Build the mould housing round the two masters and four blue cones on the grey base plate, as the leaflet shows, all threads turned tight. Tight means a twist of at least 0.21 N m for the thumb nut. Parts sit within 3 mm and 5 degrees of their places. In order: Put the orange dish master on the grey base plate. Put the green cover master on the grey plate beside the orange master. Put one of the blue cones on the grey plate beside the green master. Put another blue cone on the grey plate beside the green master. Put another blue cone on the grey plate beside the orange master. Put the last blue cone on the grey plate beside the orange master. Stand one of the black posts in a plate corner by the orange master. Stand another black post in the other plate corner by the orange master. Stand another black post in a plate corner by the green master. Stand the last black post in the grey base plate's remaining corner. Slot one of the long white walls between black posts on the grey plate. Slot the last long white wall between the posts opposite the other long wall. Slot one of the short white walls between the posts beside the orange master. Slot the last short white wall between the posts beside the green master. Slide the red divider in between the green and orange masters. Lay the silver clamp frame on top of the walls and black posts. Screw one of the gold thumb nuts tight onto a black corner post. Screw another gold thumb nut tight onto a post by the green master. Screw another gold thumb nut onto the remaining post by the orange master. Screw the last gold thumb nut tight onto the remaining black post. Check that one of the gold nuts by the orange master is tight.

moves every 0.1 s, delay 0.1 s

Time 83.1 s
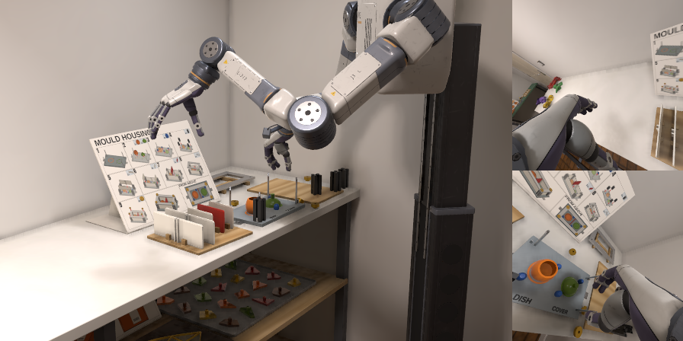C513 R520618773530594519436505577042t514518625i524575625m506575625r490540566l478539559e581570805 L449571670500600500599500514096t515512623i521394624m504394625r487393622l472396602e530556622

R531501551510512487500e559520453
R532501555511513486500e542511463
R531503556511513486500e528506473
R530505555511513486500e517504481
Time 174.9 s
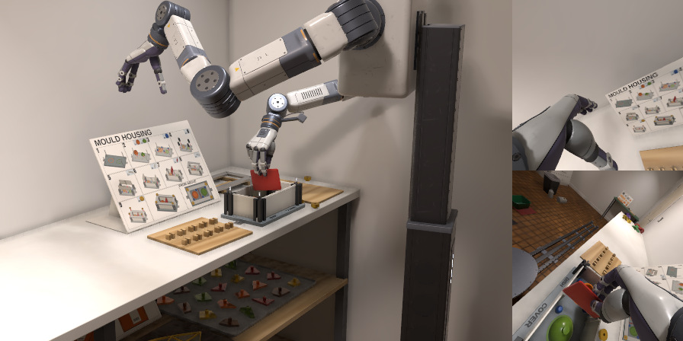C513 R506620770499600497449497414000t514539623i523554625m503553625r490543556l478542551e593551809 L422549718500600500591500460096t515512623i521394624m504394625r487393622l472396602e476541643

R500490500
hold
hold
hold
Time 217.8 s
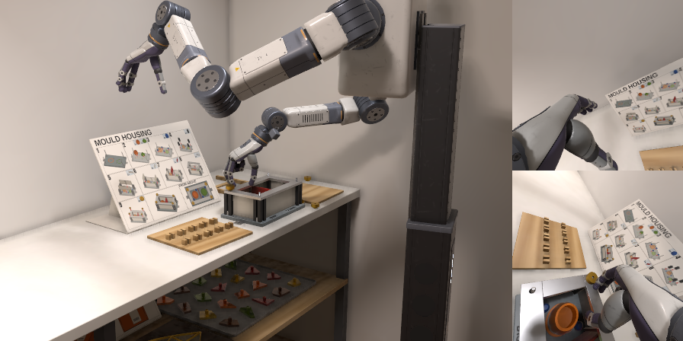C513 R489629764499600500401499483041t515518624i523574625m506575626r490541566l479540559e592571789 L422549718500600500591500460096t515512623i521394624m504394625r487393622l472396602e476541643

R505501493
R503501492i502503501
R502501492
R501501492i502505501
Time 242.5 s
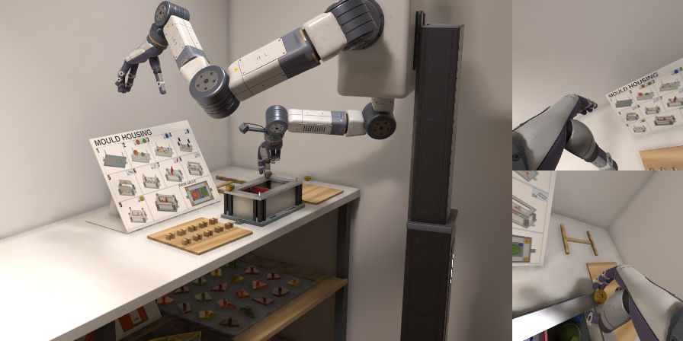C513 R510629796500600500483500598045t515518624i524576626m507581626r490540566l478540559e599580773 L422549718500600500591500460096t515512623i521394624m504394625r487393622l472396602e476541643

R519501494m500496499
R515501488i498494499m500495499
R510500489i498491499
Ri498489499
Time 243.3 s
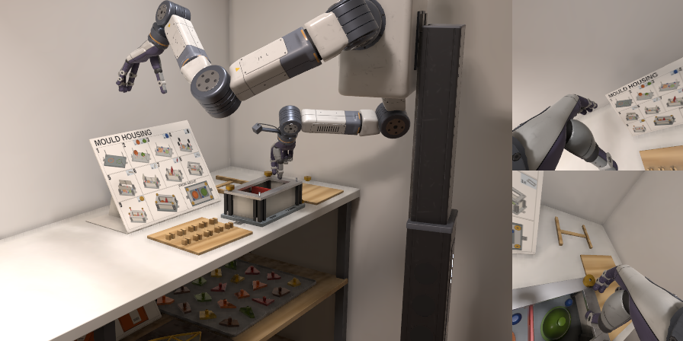C513 R517629793500600500483500599040t515518624i522572624m506576625r490540566l478540559e605580772 L422549718500600500591500460096t515512623i521394624m504394625r487393622l472396602e476541643

R499500498i502501501
R498501496i501502501
R497501494i501502500
R497501493i502502500
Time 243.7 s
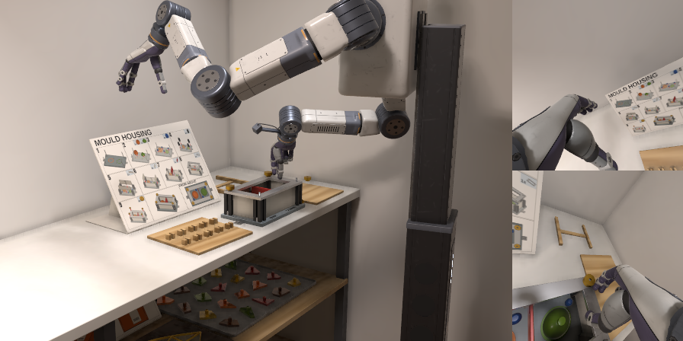C513 R517629793500600500483500599041t515518624i523573625m506576625r490540566l478540559e605580771 L423549718500600500591500460096t515512623i521394624m504394625r487393622l472396602e476541643

R496500493
R496500495i502503500
R495500495
R494501495i502503501
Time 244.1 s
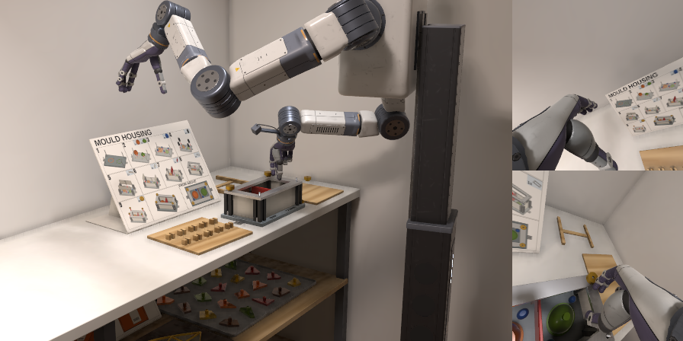C513 R517629790500600500483500599041t515518624i523574625m506576625r490540566l478540559e604581770 L422549718500600500591500460096t515512623i521394624m504394625r487393622l472396602e476541643

R493501496i502503501
R492501497
R492501498i502504500
R493501499i501504500
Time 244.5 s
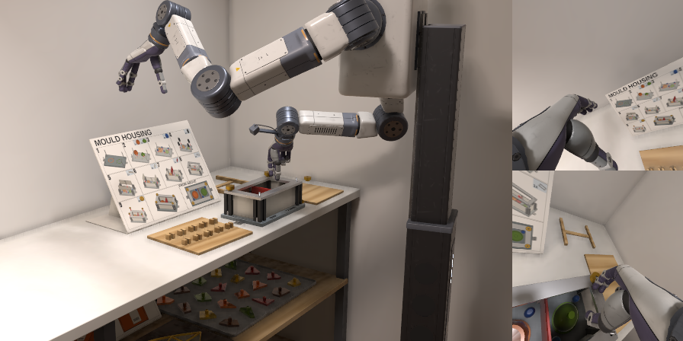C513 R514629788500600500483500599041t515518624i525574626m506576625r490540566l478540559e602582769 L422549718500600500591500460096t515512623i521394624m504394625r487393622l472396602e476541642

R494500500
R495500500i500504500
R494501500
R493501500
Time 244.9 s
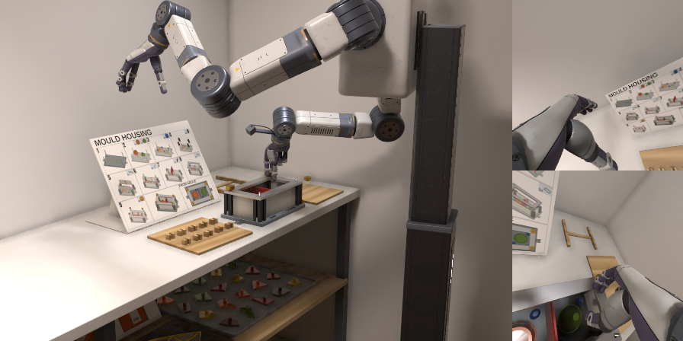C513 R512629788500600500483500599041t515518624i525575625m506575625r490540566l478540559e600582768 L423549718500600500591500460096t515512623i521394624m504394625r487393622l472396602e476541643

R492501500
R491501500i499503500
R499501501500500500500i499501500m502504501
Ri499498500m502506501
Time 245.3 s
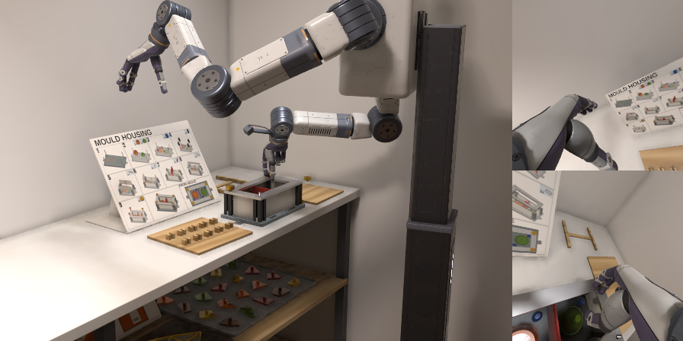C513 R510629787500600501484499599041t515518624i524578625m505571624r490540566l478540559e598582768 L423549718500600500591500460096t515512623i521394624m504394625r487393622l472396602e476541643

R502502501i500497500m502506501
R501502501499499500500m501507501
Rm501507502
Rm501507502
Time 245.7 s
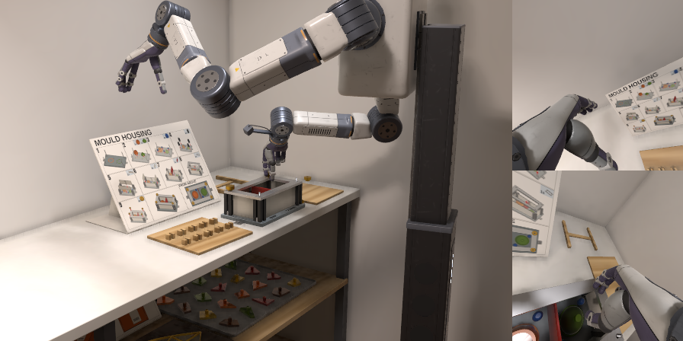C513 R511629787500600501483499599041t515518624i524576625m507573624r490540566l478540559e599582768 L422549717500600500591500460096t515512623i521394624m504394625r487393622l472396602e476541642

hold
R500496498m500508502
R500489495500499500500t500503500i500497500m500502502
R500488499500490500500i500499500m499497500r500500499
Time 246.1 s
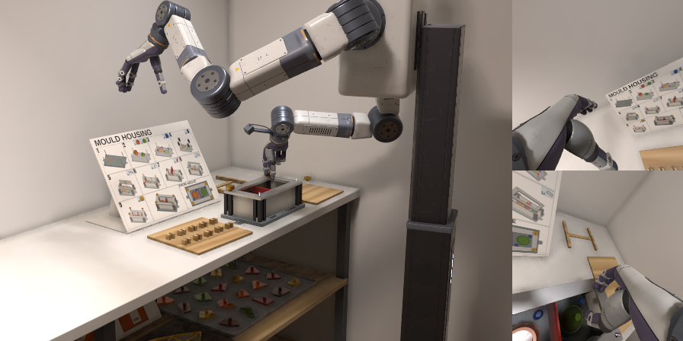C513 R511627786500600501483499599043t515519624i524575625m507579626r490540566l478540559e599582768 L422549718500600500591500460096t515512623i521394624m504394625r487393622l472396602e476541643

R500492507500479500500t501508499i499497500m499492498r500500498l501500498
R499497515500468500500t500501500i500498500m499495499r499500500l501499500
R498500519499461500500t500502500i500498500m500497499r500500501e525470548
R497501521499458500500t499498501m500499500r500500501e523462554
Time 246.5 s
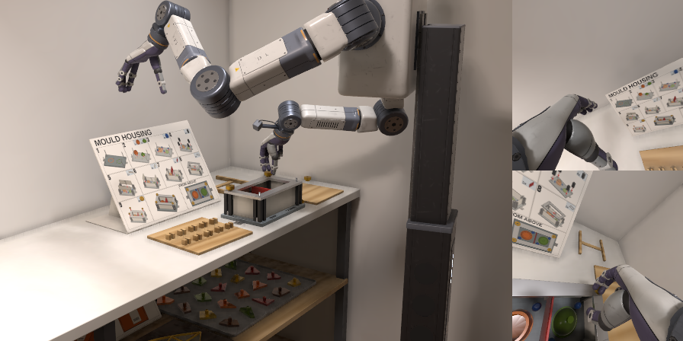C513 R510625791500600501445500583034t515523624i524572625m506571625r490540566l479539559e607575781 L422549718500600500591500460096t515512623i521394624m504394625r487393622l472396602e476541643

R497502521499458500500t500503500i500499500m500498500e518458553
R497502517499463501500t500499500m500500501e511461543
R498502513499470501500m500501500e505467533
R499507507500482501500m500501500e500482518
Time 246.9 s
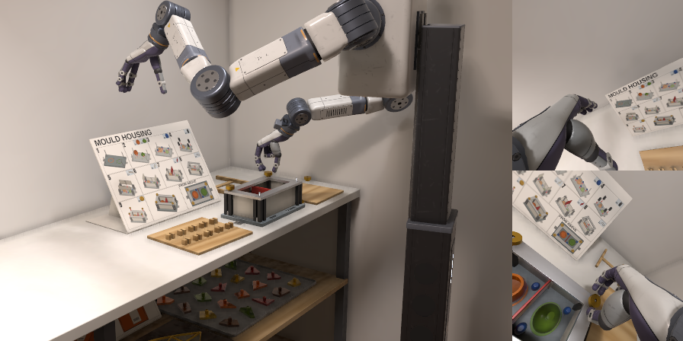C513 R509626798500600500410500544033t515523624i524571625m506571626r490540566l479539559e612560799 L422549718500600500591500460096t515512623i521394624m504394625r487393622l472396602e476541642

R500513505
R500512501
hold
R500501500
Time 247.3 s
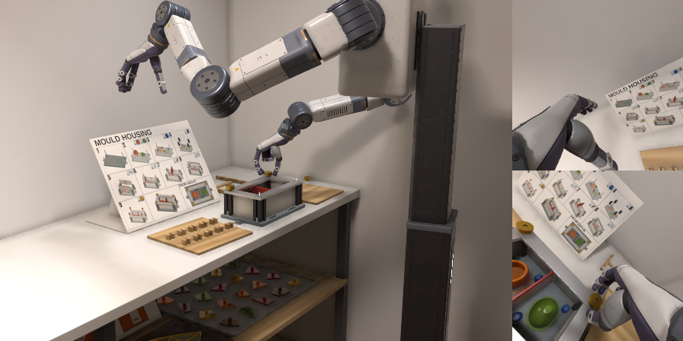C513 R509629799500600500408500539034t515522624i524571625m506571625r490540566l479539559e611559800 L422549718500600500591500460096t515512623i521394624m504394625r487393622l472396602e476541643

hold
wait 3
Rt500504500i500496500m500495500
hold
Rt500504500i500495500m500495500
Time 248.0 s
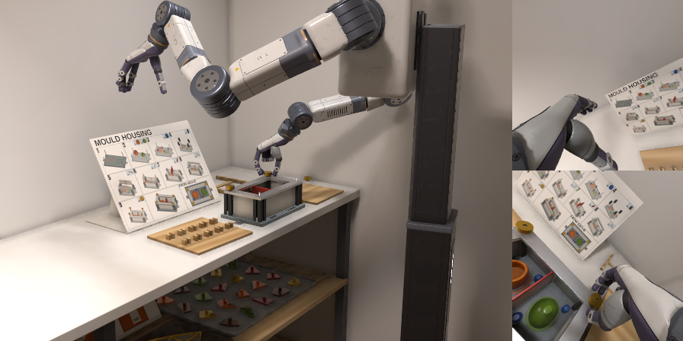C513 R509629799500600500408500539029t515525624i524568625m506568625r490540566l479539559e611559800 L422549718500600500591500460096t515512623i521394624m504394625r487393622l472396602e476541643

Rt500504500i500495500m500495500
Rm500495500
Rt500504500i500495500m500495500
Rt500499500i500495500m500500499
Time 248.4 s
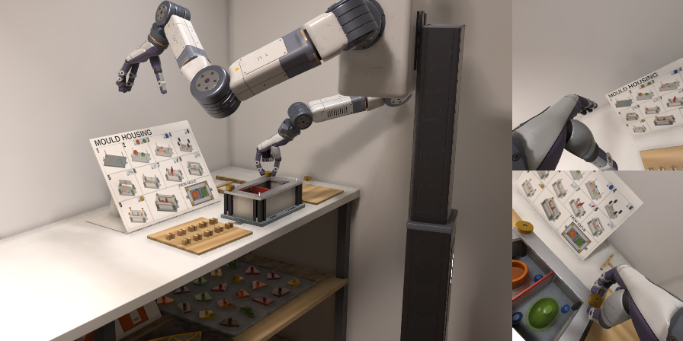C513 R509629799500600500408499539022t515527624i524563625m506564626r490540566l479539559e611559800 L422549718500600500591500460096t515512623i521394624m504394625r487393622l472396602e476541643

Ri500495500
Rt500504499i500499499m500497498
Rt500510498i499497499m500493499r500501498l500501498
R500500500500502500500t501513497i499495498m500492498r500500497l501500497
R500500500500511500500
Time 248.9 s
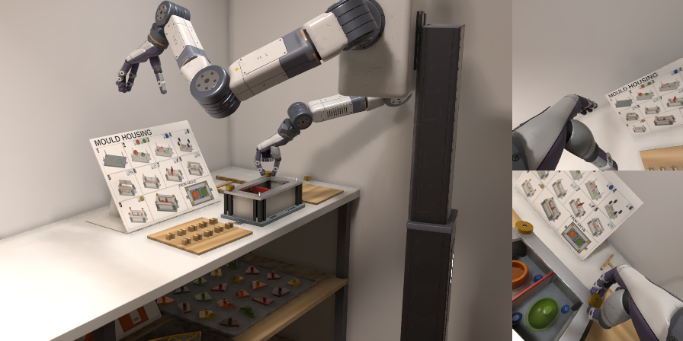C513 R509629799500600500408500539020t515528624i524562625m506564625r490540565l479539558e611559800 L422549718500600500591500460096t515512623i521394624m504394625r487393622l472396602e476541643

R500500500500521500500r500500497l501500497
R500500500500527500500r500500497
R501500500500527500500m499492497l500500498
R501500500500521500500t503513497m499491497r500500497l500500498
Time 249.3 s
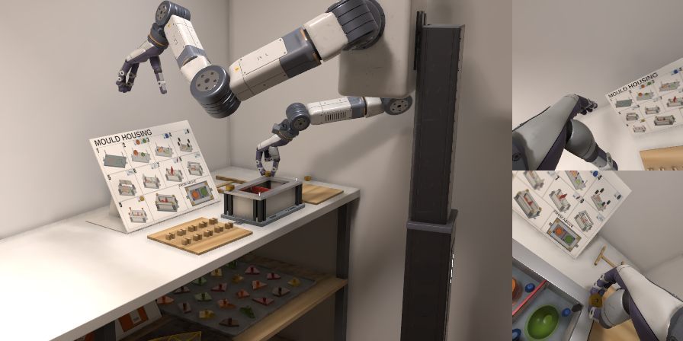C513 R509629799499600500423499564019t514528624i524560625m507564626r490540561l479539555e610569790 L422549718500600500591500460096t515512623i521394624m504394625r487393622l472396602e476541643

R501500500500513499500t503514496i499495498m499489496l500500498
R501500501500510499500t504514496r500501497l500501498
R501500501500509500500t504514496l500501498
R502500500500509500500m499488495
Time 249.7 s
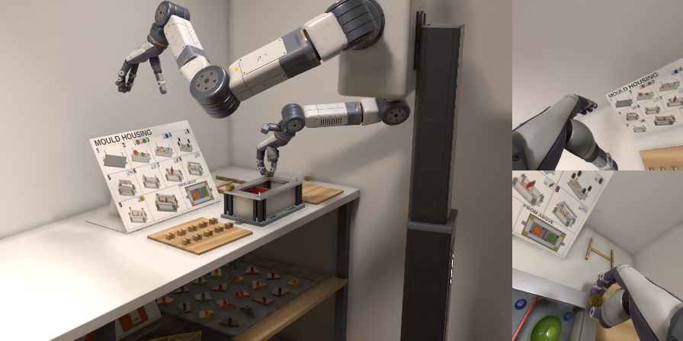C513 R509629799500600500438500578018t514529624i524560625m506565626r490540558l479540553e608573785 L422549718500600500591500460096t515512623i521394624m504394625r487393622l472396602e476541643

R500500500500499500500r499501498l500501499
R500500500
hold
Rr500502499l500501499
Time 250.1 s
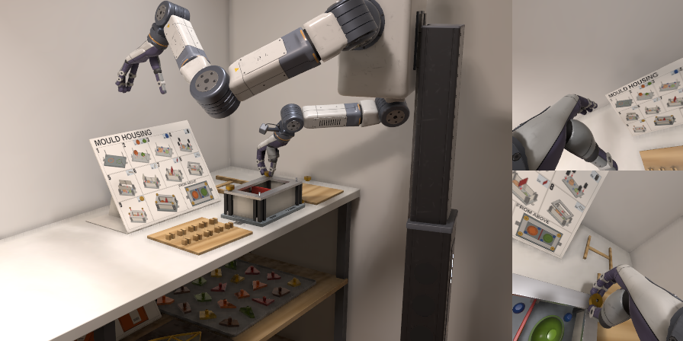C513 R509629799499600500438500579018t515529624i524560625m506564626r490541557l478541551e608573785 L422549718500600500591500460096t515512623i521394624m504394625r487393622l472396602e476541643

hold
R501500500500501500500t504518495i498493498m500487495l500501500
R502499500500507500500t505528490i498488496m499482492
R503499501500513499500t505531487i497486495m499480490
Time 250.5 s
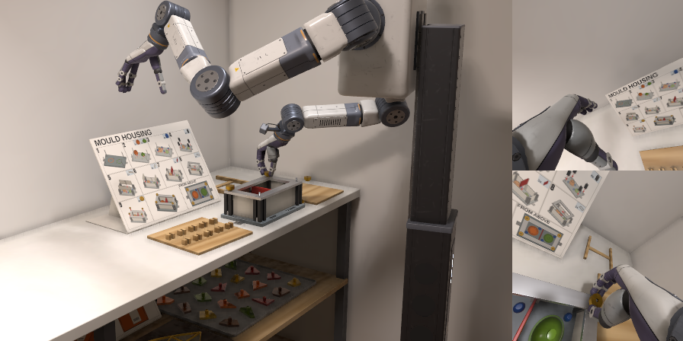C513 R509629799499600500439500579018t515530624i524560625m506564626r490543556l478542551e607573784 L422549718500600500591500460096t515512623i521394624m504394625r487393622l472396602e476541643

R503499501500517499500
R503499501500518499500
R503499501500518500500m500479490
R503500501500518500500
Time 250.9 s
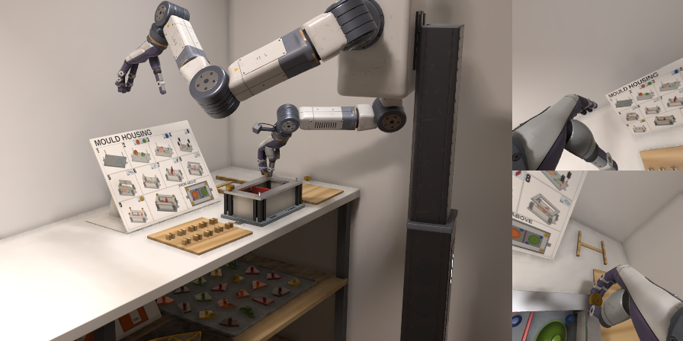C513 R509629799500600500459500591017t515531624i523561625m506565626r490543556l478542551e603578777 L422549718500600500591500460096t515512623i521394624m504394625r487393622l472396602e476541643

R503500501501519499500
R503499500501517499500e485507488
R503499500500511499500
hold
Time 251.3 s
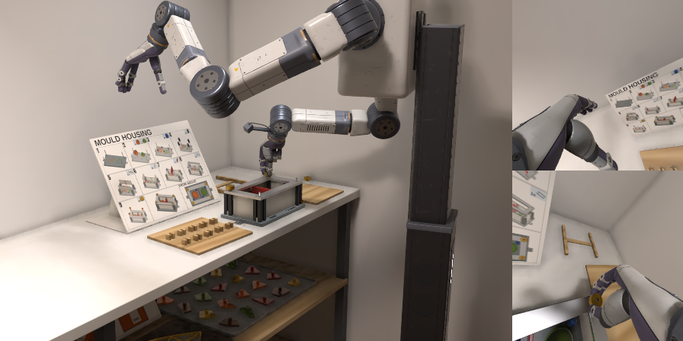C513 R508629799500600500481500598017t513530624i524560625m509565626r490543556l478542551e598581772 L422549718500600500591500460096t515512623i521394624m504394625r487393622l472396602e476541643

Rt509530487i498488495m496478489
hold
R504500500500502500500
R504500500500507500500
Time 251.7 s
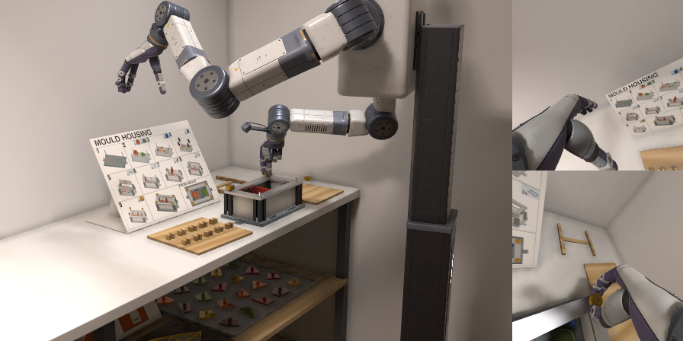C513 R509629799500600500482500598017t514530624i524559625m506565626r490543556l478542551e597581772 L422549718500600500591500460096t515512623i521394624m504394625r487393622l472396602e476541643

R505499500500513499500
R505499500500517499500
R505500500500518499500
R504499500500519500500
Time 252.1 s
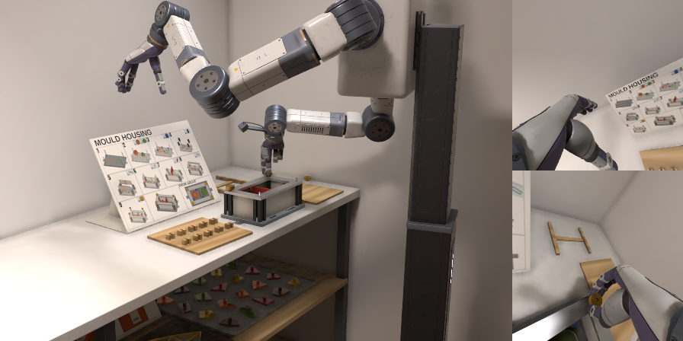C513 R509629799500600500499500600017t514531624i525560625m505564625r490543556l478542551e593583767 L422549718500600500591500460096t515512623i521394624m504394625r487393622l472396602e476541643

R503499500500518500500
R503500500500512499500t509530488i495485495
hold
hold
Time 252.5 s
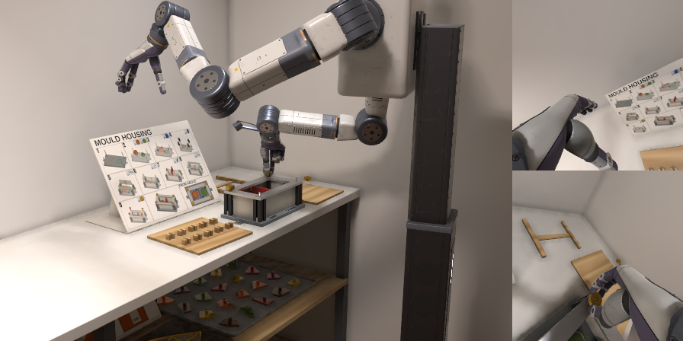C513 R509629799500600500518500598016t513531624i525561625m505564625r490543556l478542551e588584764 L422549718500600500591500460096t515512623i521394624m504394625r487393622l472396602e476541643

hold
R503500499500507500500
R503500499500513500500t511530487i496484494
R502500499500511499500
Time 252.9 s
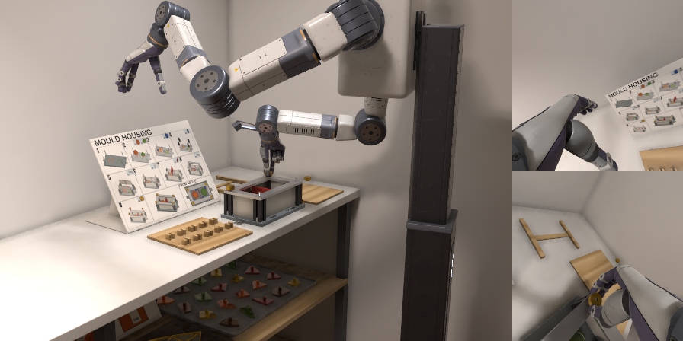C513 R509629800499600500523500597017t513530624i525561626m505563625r490543556l478542551e586584763 L422549718500600500591500460096t515512623i521394624m504394625r487393622l472396602e476541643

hold
hold
R503499499t510524492i497488496m500484493
Rt503508498i499496499m500494498
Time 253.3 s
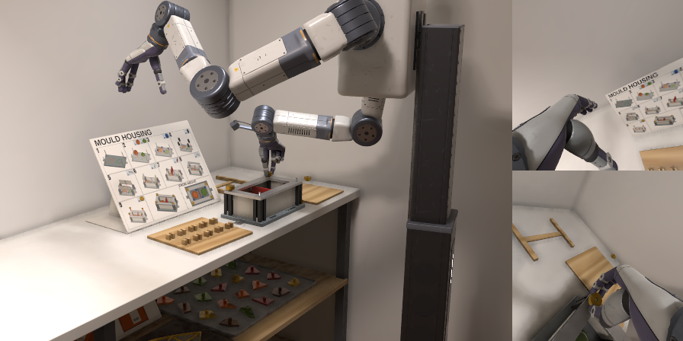C513 R509629800500600500529500596017t513530624i525561626m505564625r490543556l478542551e584584762 L422549718500600500591500460096t515512623i521394624m504394625r487393622l472396602e476541643

Rt500499500i500501500m500501500
Rt500497500i499503500m500503500
R502499499t500495500i500505500m500505500
Rt502493500i499508499m501508500r500498504l501498503
Rt502495500i499508499m501504500r500499503l500499503
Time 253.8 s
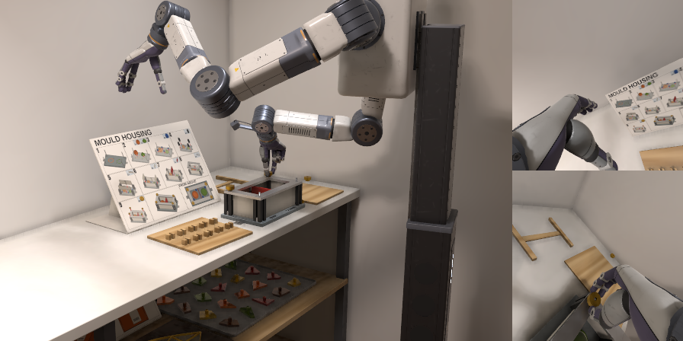C513 R510629799500600500530500595026t512526624i525566626m505568626r490543556l478542551e584584762 L422549718500600500591500460096t515512623i521394624m504394625r487393622l472396602e476541643

Rt502498500i498505499r500498507l500499504
Ri499501500l500499502
Ri499498501r500500504l501498504
R500494500r500500502e501499504
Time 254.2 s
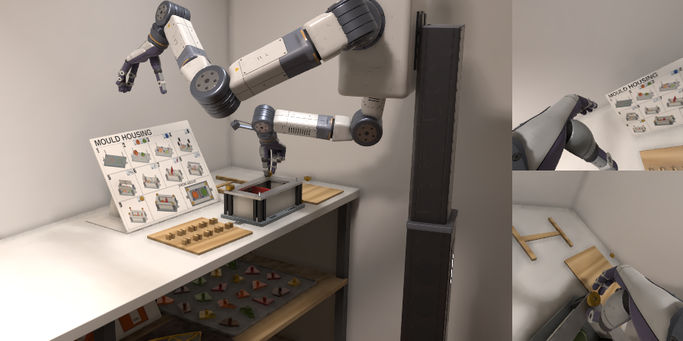C513 R509629799500600500530500595033t514523624i524572625m506571625r490541563l478540555e584584762 L422549718500600500591500460096t515512623i521394624m504394625r487393622l472396602e476541643

R501485500i500499500r500500502l501499504e500498506
R501474501l500500502e499498506
R500466501r500500502e496498506
R499466500e495498506
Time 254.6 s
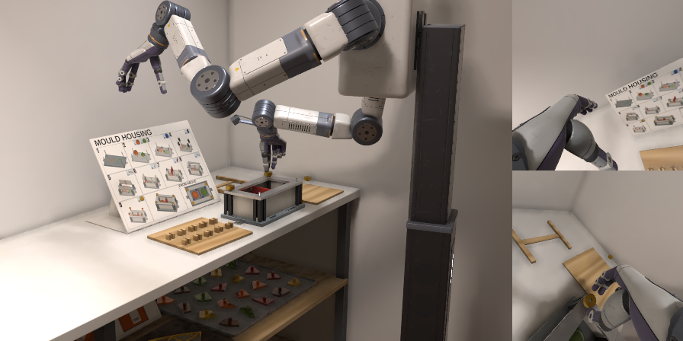C513 R510621799500600500530500595033t514523624i524570625m506571625r490541565l479539559e584583764 L422549718500600500591500460096t515512623i521394624m504394625r487393622l472396602e476541643

R499473500t501500500e495498506
R500483500
R500493500
hold
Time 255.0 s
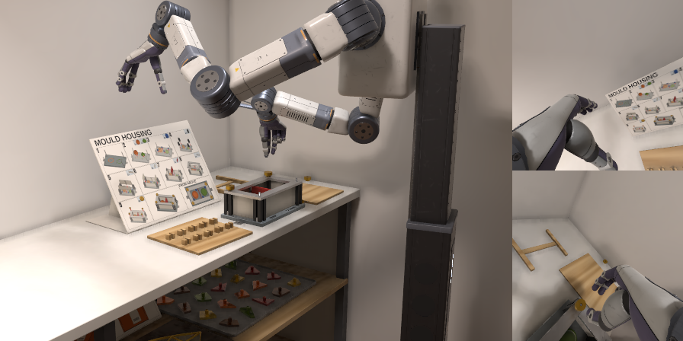C513 R509611799500600500530500595033t515523624i524570625m506571625r490541566l478539559e582583766 L422549718500600500591500460096t515512623i521394624m504394625r487393622l472396602e476542643

R500500500
hold
B501503500
B503513500
B506527500
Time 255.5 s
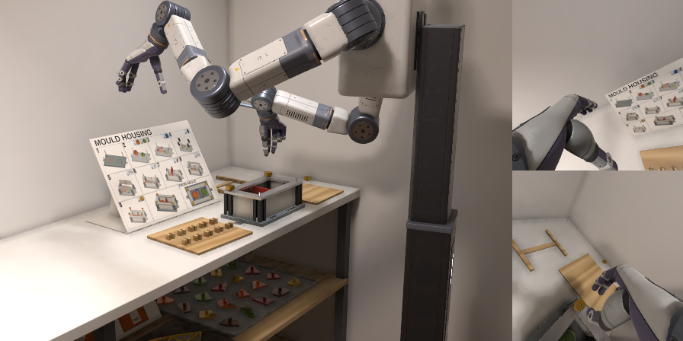C513 R509611799500600500530500595033t515523624i524570625m506571625r490541566l478539559e581583764 L422549717500600500591500460096t515512623i521394624m504394625r487393622l472396602e475542641

B510540500
B513550501
B515557501
B516560500
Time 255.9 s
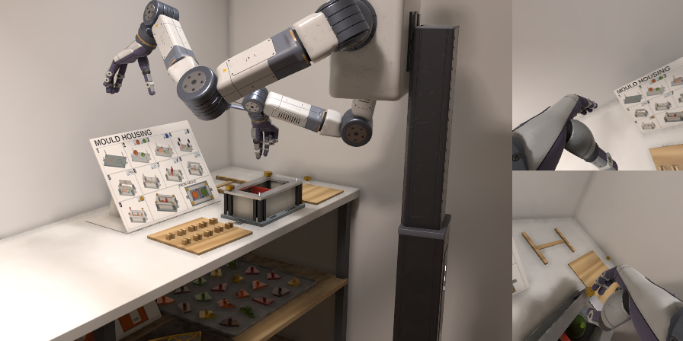C513 R498611784500600500530500595033t515523624i524570625m506571625r490541566l478539559e569583747 L411549702500600500592500460096t515512623i521394624m504394625r487393622l472396602e463541624

B515558500
B513552500
B511543500
B508531500
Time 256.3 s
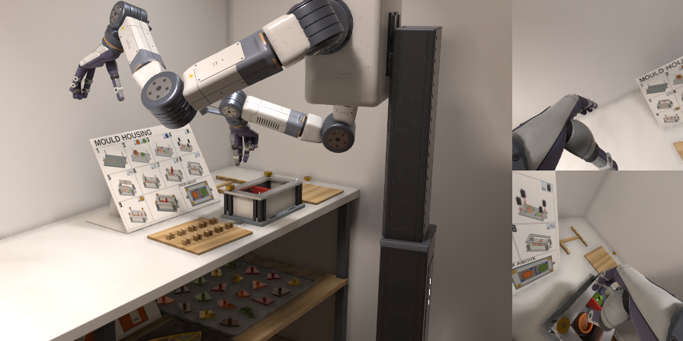C513 R484611763501600500530499595033t515523624i524570625m506571625r490541566l478539559e555583728 L396549681500600500592500460096t515512623i521394624m504394625r487393622l472396602e449542605

B504518500
hold
hold
hold
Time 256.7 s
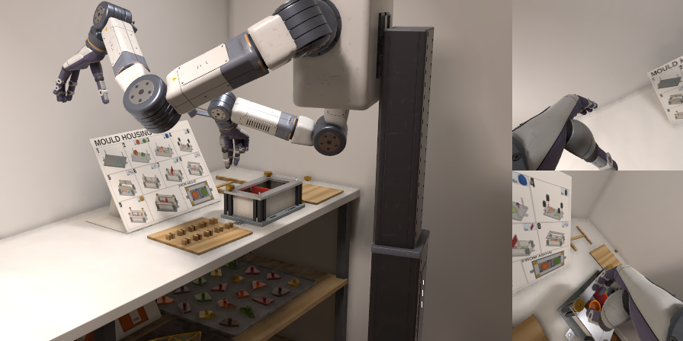C513 R480611757501600501530499595033t515523624i524570625m506571625r490541566l478539559e553583725 L392549675500600500592500460096t515512623i521394624m504394625r487393622l472396602e447542601

hold
hold
hold
hold
